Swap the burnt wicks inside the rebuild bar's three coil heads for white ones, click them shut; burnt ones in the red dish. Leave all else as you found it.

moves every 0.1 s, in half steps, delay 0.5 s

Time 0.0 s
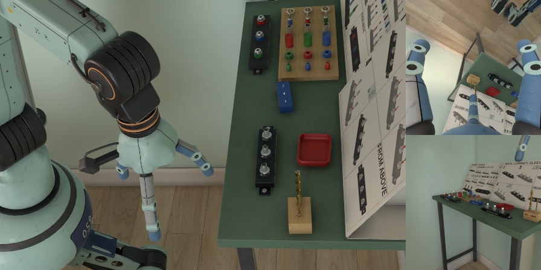C545 R453675396500600500507500600142t500418647i571541647m429541647e388602452

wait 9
R502500501t500501500i499500500m501500500
R505502507500502500500t500512500i490494500m510494500
R511504518500504500500
R519508527500506500500t500510499i491495499m509495499
R526512535500506500500t500506499i491495499m509495499
R534514546500510500500t500505500i490495500m510495500
R540518556501512498500t500505500i490494500m510494500
R542522560501512498500t500507500i489494500m511494500
R544524561501514498500t500508500i490494500m510494500
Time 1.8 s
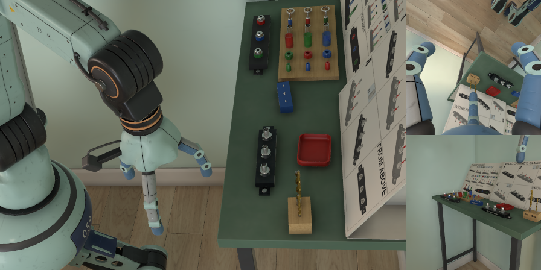C545 R454676397500600500509500600128t500428647i562536647m438536647e388601452

R546526562500514500500t500508500i490494499m510494499
R544528561500514500500t500508500i490494495m510494495
R540528559503514499500t500509500i490494491m510494491
R538530555503514499500t500509500i488493488m512493488
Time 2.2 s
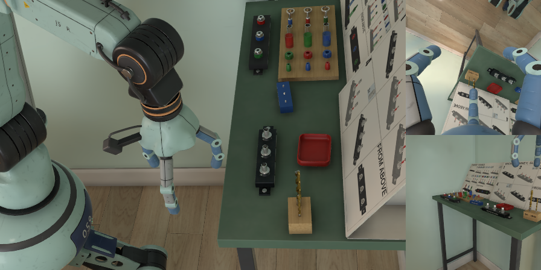C545 R461679407500600500515500599106t500436647i551530647m449530647e389602453

R539530554501514498500t500512495i490494491m510494491
R540532552501516498500t500512491i491495495m509495495
R536534550501516498500t500512488i492495498m508495498
R533536548501514498500t500512491i491495499m509495499
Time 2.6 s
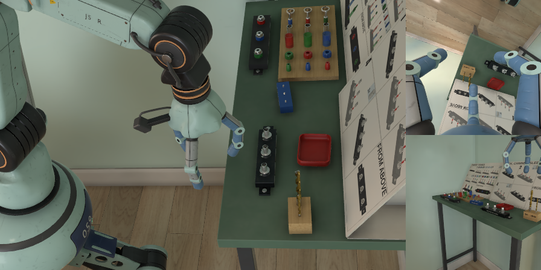C545 R471685421499600499526501597079t500446646i538522645m462522645e393603453

R532536545501514498500t500509495i496497500m504497500
R531536543501514498500t500507498i496498500m504498500
R529538542501514498500t500505499
R528540541502514501500t500504500i498499500m502499500
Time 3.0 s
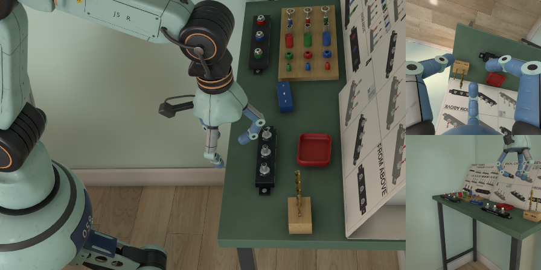C545 R479691433499600500536500593048t500461642i525514633m475514633e398605453

R525540537500514500500t500507500
R524536532501512498500t500505499i496498498m504498498
R518530526501510498500t500504500i499500500m501500500
R514526519501508498500t500503498i495497497m505497497
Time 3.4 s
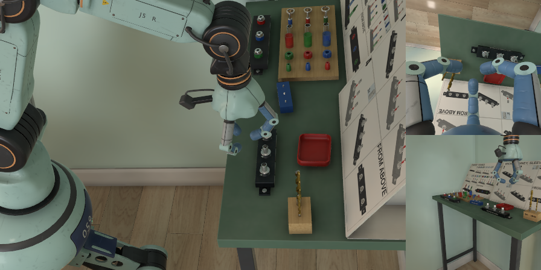C545 R487699443500600500546500589029t500473633i518510633m483510633e405607454

R511520513501506498500t500501501i501500501m499500501
R507512508500504500500i502501501m498501501
R503506504
hold
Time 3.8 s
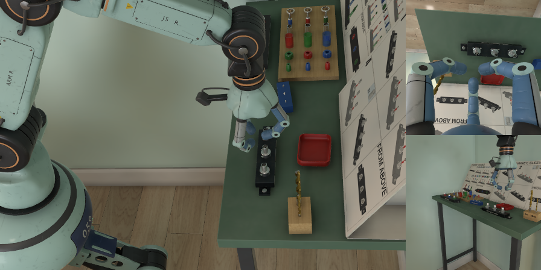C545 R492708451500600500555500583020t500481632i515509632m485509632e412611455

hold
R498512499
R497526496
R497538494
